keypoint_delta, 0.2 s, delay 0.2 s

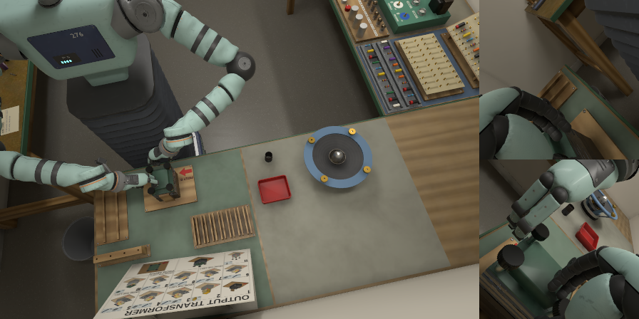R -380 960 299, 0 100 0, 98 0 20, 28, tips 14 20 104, 20 60 105, 5 60 105. L -332 963 390, 0 100 -1, 98 0 20, 27, tips 13 -19 104, 20 -58 105, 6 -60 105. Base. Camera 1097, -6 93 37, 100 7 0

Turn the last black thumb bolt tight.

R513502481504500503496500501t499500500i500500500m500498500 L513500482495501501504501503t500500500i500500500m500501500
